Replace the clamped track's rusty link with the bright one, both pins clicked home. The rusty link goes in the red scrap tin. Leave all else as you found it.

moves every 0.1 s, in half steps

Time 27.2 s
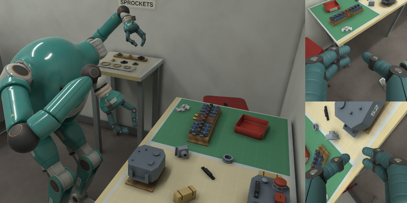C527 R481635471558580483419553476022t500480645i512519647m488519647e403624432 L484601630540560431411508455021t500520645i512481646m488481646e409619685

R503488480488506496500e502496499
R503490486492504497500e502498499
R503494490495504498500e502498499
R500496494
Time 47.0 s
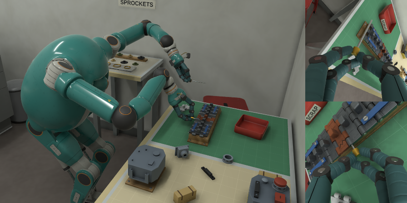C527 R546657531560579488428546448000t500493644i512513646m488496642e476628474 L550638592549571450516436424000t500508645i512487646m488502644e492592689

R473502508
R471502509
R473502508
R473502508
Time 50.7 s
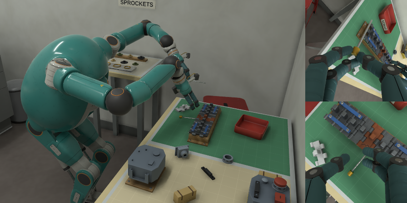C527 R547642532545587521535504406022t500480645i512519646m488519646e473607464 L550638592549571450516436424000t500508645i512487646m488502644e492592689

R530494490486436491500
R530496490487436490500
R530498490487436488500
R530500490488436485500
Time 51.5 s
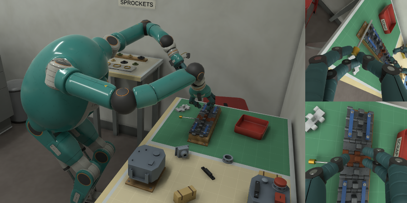C527 R560641528531584544595479475022t500480645i512519646m488519646e477609469 L550638592549571450516436424000t500508645i512487646m488502644e492592689

R517512493493452483500
R512510497497466486500
R508508499499480492500
R504504499499490496500
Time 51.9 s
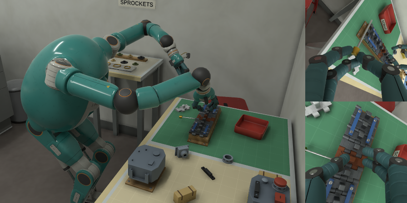C527 R562643527526583550595469502022t500480645i512519646m488519646e479610473 L550638592549571450516436424000t500508645i512487646m488502644e492592689

hold
hold
hold
R499506498
R497512497
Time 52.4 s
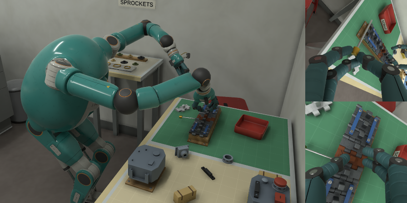C527 R562644527526583549595469503022t500480645i512519646m488519646e479611473 L550638592549571450516436424000t500508645i512487646m488502644e492592689

R497522497
R499526498499500498500
R498526501
R499520503
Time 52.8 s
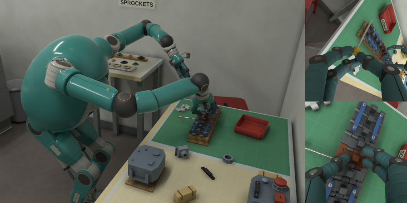C527 R562649527526583549595468504022t500480645i512519646m488519646e478614472 L550638592549571450516436424000t500508645i512487646m488502644e492592689

R501514504
R501508504
hold
hold
R501502502500502500500t500503500i500496500m500497500
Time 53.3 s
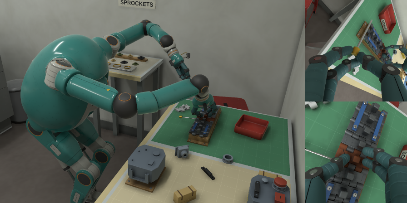C527 R562651527526583549595468503022t500480645i512519646m488519646e478614472 L550638592549571450516436424000t500508645i512487646m488502644e492592689

R503504501t500504500m500496500
R503504501i500496500
R500502500502500499500t500504500i500496500m500496500
Rt500504500i500496500m500496500
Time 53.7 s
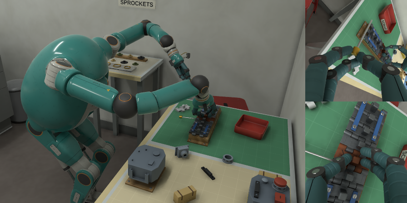C527 R563652528527583549595468502014t500484645i512515646m488515646e478615472 L550638592549571450516436424000t500508645i512487646m488502644e492592689

Ri500496500m500496500 Lt500490496i500516493
Rt500504500i500495500m500496500
Rt500499500m500501500
Ri500495500
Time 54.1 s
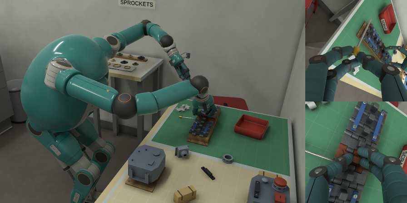C527 R563652528527582550595468502008t500486645i512511646m488513647e478615472 L550638592549571450516436424000t500509645i512487646m488502644e492592689

Ri500495500
Ri500495500
Rt500505499i500498499m500496499
R500498500t500511496i500495497m500491497
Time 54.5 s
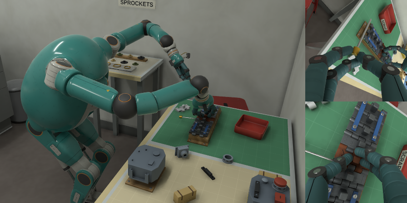C527 R563651528527582550595468502006t500486645i512505646m488514646e478615472 L550638592549571450516436424000t500509645i512487646m488502644e492592689

R500494500t500499500i500499500m500495500
R500486500t500502499i500498500m500497499
R500478500t500508497i500495498m500492497
R500468500t500515493i500491495m500490495
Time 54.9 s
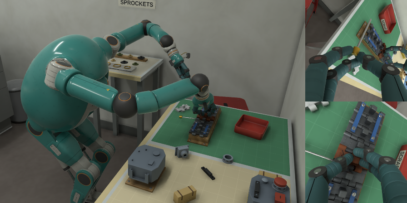C527 R562649528527583550595468502003t500487645i512502645m488512647e478614472 L550638592549571450516436424000t500509645i512487646m488502644e492592689

R500460500t500513494i500492496
R500456500i500494498m500487495
R500460500t500510496
R502470499
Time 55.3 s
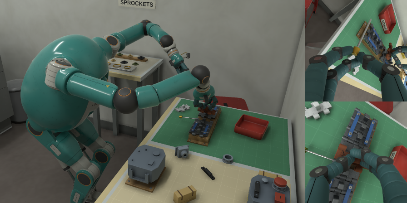C527 R563640528527582550595467502000t500490644i512497643m488513647e479609472 L550638592549571450516436424000t500509645i512487646m488502644e492592689

R500482500
R500490500
R500496500
hold
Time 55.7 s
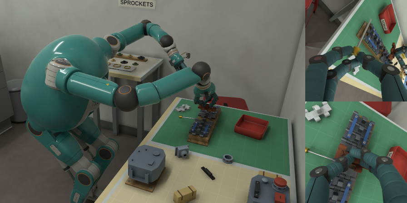C527 R563638528527582550595468502000t500489644i512497643m488513647e479608472 L550638592549571450516436424000t500509645i512487646m488502644e492592689

hold
B503500500
B514500500
B529500500
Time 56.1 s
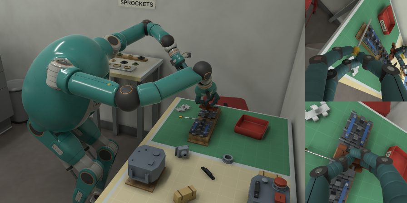C527 R565637527527582550594467502000t500489644i512497643m488513647e481608472 L553637591550571450516436425000t500509645i512487646m488502644e494592689

B542500499
B552500499
B557500500
B557500500
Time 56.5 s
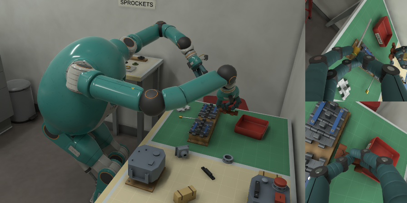C527 R588638520527582550595468502000t500489644i512497643m488513647e502608466 L576638584549571450516436424000t500509645i512487646m488502644e515592683

Rt500511495m500486494 B553500499
B545500499
B533500500
B519500500
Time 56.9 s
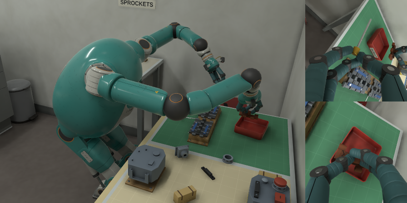C527 R606638514527583550595468502000t500489644i512497643m488513647e521608460 L594638578549572450516437424000t500509645i512487646m488502644e535592676

Lt500488495
hold
hold
hold
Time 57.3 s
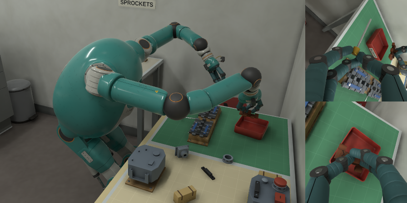C527 R606637514527582550595467502000t500489644i512497643m488512647e522608459 L593637579549571450516436424000t500508645i512487646m488502644e536592676

hold
hold
hold
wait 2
R505498502500504500500
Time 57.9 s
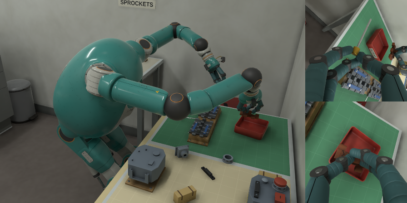C527 R606638514527582550595468502000t500489644i512497643m488512647e522608459 L594638578549571450516436424000t500508645i512487646m488502644e536592676

R511496506500512500500
R520500512500522500500
R525506514500528500500
R523516515500532500500
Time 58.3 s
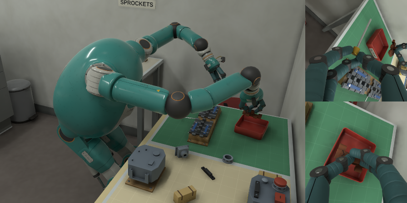C527 R610638516534583545594468488000t500489644i512497643m488512647e524607461 L594638579549571450516436424000t500508645i512487646m488502644e536592676

R519522514500532500500
R512520508499524498500
R503516503499514498500
R500510500500506500500
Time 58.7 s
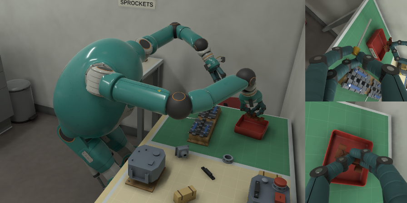C527 R613642518542583538590467472000t500489644i512497643m488512647e524609462 L594638579549571450516436424000t500508645i512487646m488502644e536592676

hold
hold
R500498500
hold
R500504500t500511496m500485493
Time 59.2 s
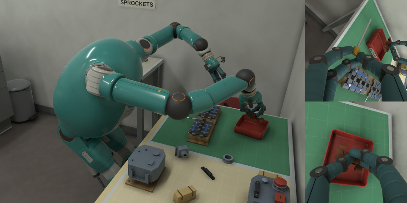C527 R613643518542583538590468471000t500489644i512497643m488512647e524609462 L594638578549571450516436424000t500508645i512487646m488502644e536592676

R500510500
R501520502
R499526503
R499532503500502500500
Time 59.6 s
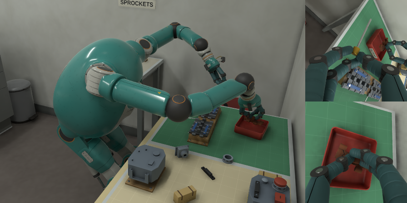C527 R613648518542583538590468471000t500489645i512497644m488512646e524611462 L594638578549571450516436424000t500508645i512487646m488502644e536592676

R500536500
R500532500
R500526500
R500520500
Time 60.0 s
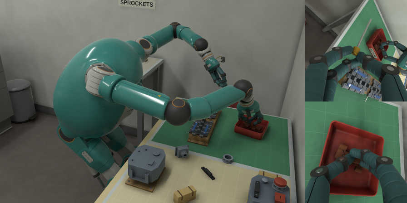C527 R613655518542583537590468470000t500489645i512497644m488512646e523615462 L594638578549571450516436424000t500508645i512487646m488502644e536592676

R500514500
R500506500
R498502501
hold
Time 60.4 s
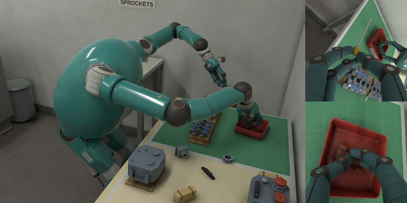C527 R613656518542583537590468470000t500489645i512497644m488512646e523616462 L594638578549571450516436424000t500508645i512487646m488502644e536592676

R500500500
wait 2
Rt500509496m500489495
R500498500t500503499i500499500m500496499
Rt500499500i500501500m500501500 Lt500488494i500515494m500505497
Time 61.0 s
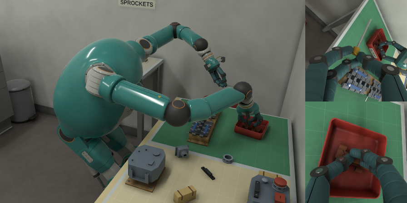C527 R613656518542583537590468470000t500488645i512498644m488513647e523616462 L594638578549571450516436424000t500508645i512487646m488502644e536592676

R500498500t500498500i500502500m500502500
R500494500t500497500i500504500m500503500
R500488500t500496500i500505500m500504500
R496478501498500501500t500493500i500517502m500506500
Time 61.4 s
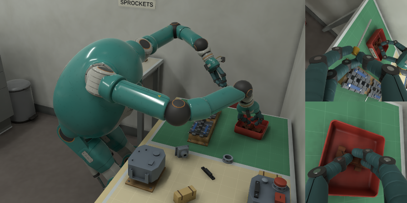C527 R613654518542583537590468470008t500484645i512502644m488517647e523615462 L594638578549571450516436424000t500508645i512487646m488502644e536592676

R493468505494498500500t500495500i500517502m500503500
R480462514485496500500
R465458525476496499500i500507501
R446460537467492498500
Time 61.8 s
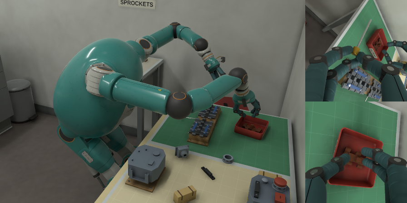C527 R607646522542587526590463477021t500480645i512517646m488519647e524608462 L594638578549571450516436424000t500508645i512487646m488502644e536592676

R429466548464488497500i500502501
R418476554469482497500
R413484556475478497500
R412490554481474497500
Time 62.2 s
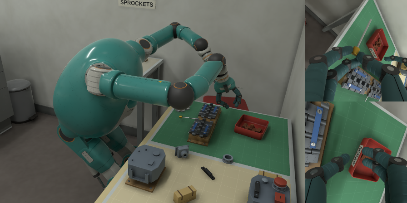C527 R589641534542590513590457500022t500480645i512519647m488519647e525600464 L594638578549571450516436424000t500508645i512487646m488502644e536592676

R410492555486472497500
R411496557491470499500
R413498556494468500500
R413500556493468505500
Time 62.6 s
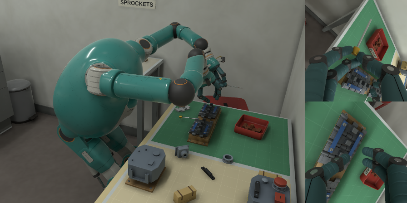C527 R569640546540590515587457524022t500480645i512519647m488519647e526598465 L594638578549571450516436424000t500508645i512487646m488502644e536592676

R412504554492468507500
R414510556492468512500
R417516552490470517500
R427520548487472520500
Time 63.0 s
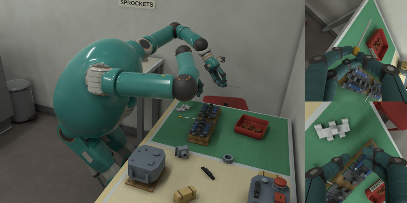C527 R550643558527595516583468547022t500480645i512519647m488519647e529597473 L594638578549571450516436424000t500508645i512487646m488502644e536592676

R441520541485476521500
R459518527488484518500
R476514516492490512500
R490508506496496506500
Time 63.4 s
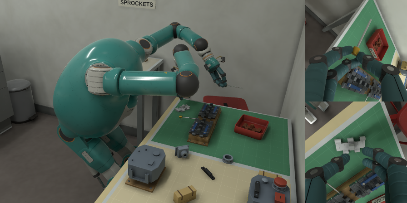C527 R542647563515598511579482558022t500480645i512519647m488519647e532597482 L594638578549571450516436424000t500508645i512487646m488502644e536592676

hold
hold
R502504499
R502510499
R500520500501498502500
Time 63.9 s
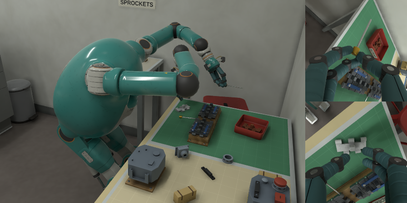C527 R542648563514598510580482558022t500480645i512519647m488519647e532598483 L594638578549571450516436424000t500508645i512487646m488502644e536592676

R500528500
R502534499
R499536498
R497532499
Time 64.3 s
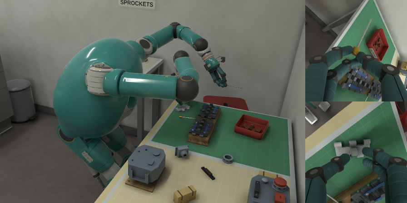C527 R542655563513599511579483558022t500480645i512519647m488519647e532602482 L594638578549571450516436424000t500508645i512487646m488502644e536592676

R500524500
R500514500
R500506500
R500502500
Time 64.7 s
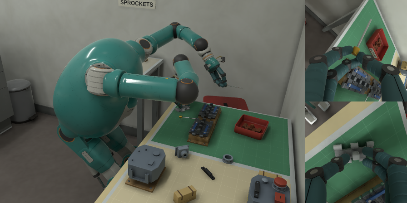C527 R542659563514598511579483558022t500480645i512519647m488519647e532604482 L594638578549571450516436424000t500508645i512487646m488502644e536592676

hold
hold
R501502502t500505500i500495500m500495500
R501504502499498498500
Rt500505500i500495500m500494500
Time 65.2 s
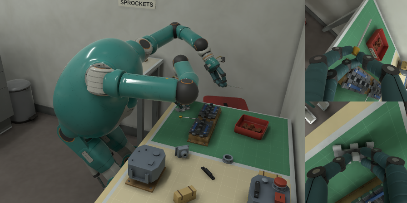C527 R542659563514598511579482559014t500484645i512515647m488515647e532605482 L594638578549571450516436424000t500508645i512487646m488502644e536592676

R500500500t500505500i500495500m500494500
Rt500499500i500495500m500494500
Ri500494500m500494500
Rt500503499i500498499m500498499
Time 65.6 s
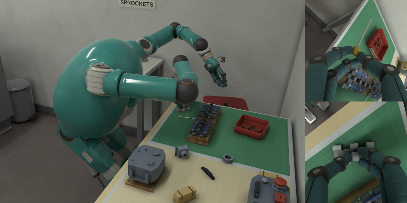C527 R542659563514598511579482559009t500484646i512510647m488510647e532604482 L594638579549571450516436424000t500508645i512487646m488502644e536592676

Rt500508497i500498498m500498498
Rt500512496i500497498m500496498
Ri500495497m500494497
R500498500t500508497i500494497
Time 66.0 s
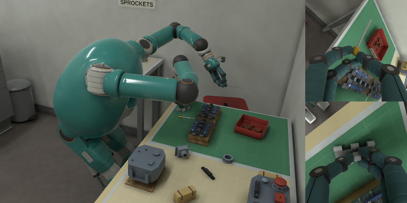C527 R542659563514598511579482559005t500488645i512512646m488509646e532605482 L594638578549571450516436424000t500508645i512487646m488502644e536592676

R500494500i500492497
R500484500t500504499i500494498m500499500
R500476500
R500466500
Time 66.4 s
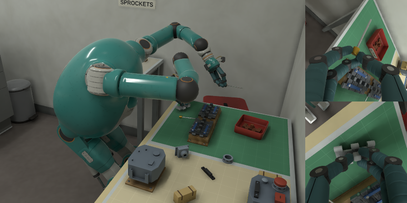C527 R542655563514598511579482559005t500488645i512512646m488509646e532603482 L594638578549571450516436424000t500508645i512487646m488503644e536592676

R500456500t500505498
R500446500t500506497i500493497m500498499
R500444500t500507497i500492497
R500448500t500507497m500497499
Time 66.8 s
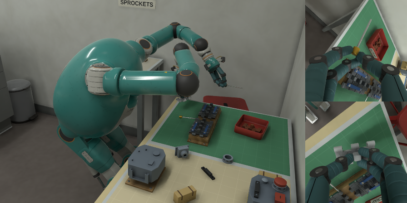C527 R542645563514598511579482559005t500488645i512512646m488508646e532596483 L594638578549571450516436424000t500508645i512487646m488502644e536592676

R500456500
R502468499t500507497
R500480500
R500490500
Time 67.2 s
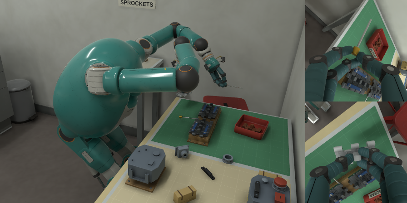C527 R542638563514598511579482559005t500488645i512512646m488508646e531592483 L594638578549571450516436424000t500508645i512487646m488502644e536592676

hold
hold
B499500500
B492500500
B479500500
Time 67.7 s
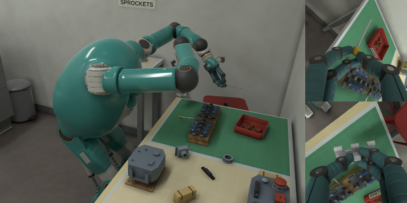C527 R541638563514598511579482559005t500488645i512512646m488508646e530592483 L592638579549572450516437424000t500508645i512487646m488503644e535592676

B464500500
B452500500
B445500500
B443501500
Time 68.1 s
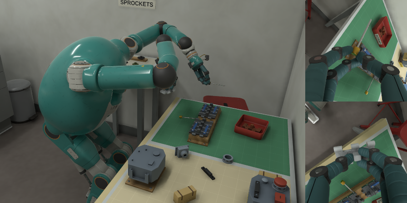C527 R519638570514598511579482559005t500488645i512512646m488508646e512592489 L571638585549571450516436424000t500508645i512487646m488503644e516592682

B445501500
B451500500
B461500500
B475500500
